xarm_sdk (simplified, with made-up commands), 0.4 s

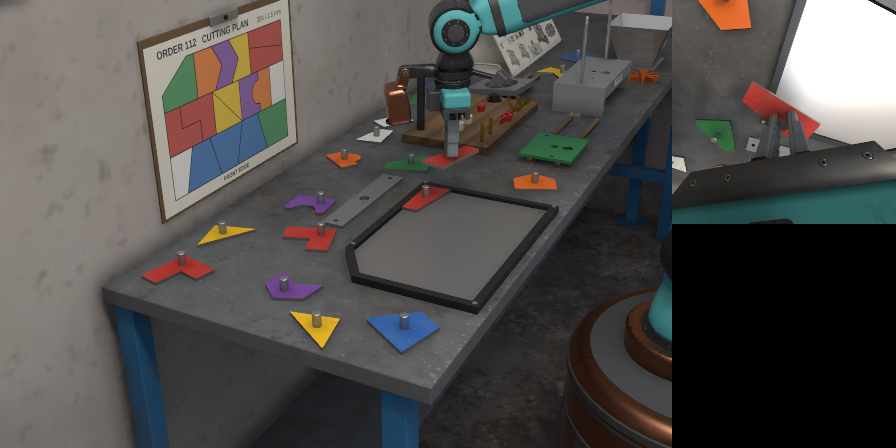R 529 149 885, 0 -1 -100, -39 92 -1, 13. Base. Camera 187 1612 1465, 33 -84 -44, -94 -35 -4
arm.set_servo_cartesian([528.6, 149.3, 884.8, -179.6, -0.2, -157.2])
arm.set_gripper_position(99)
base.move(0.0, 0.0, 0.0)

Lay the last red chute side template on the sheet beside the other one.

arm.set_servo_cartesian([531.5, 191.0, 833.0, -179.9, 0.1, -143.0])
arm.set_gripper_position(0)
base.move(-0.1, 0.0, 0.0)
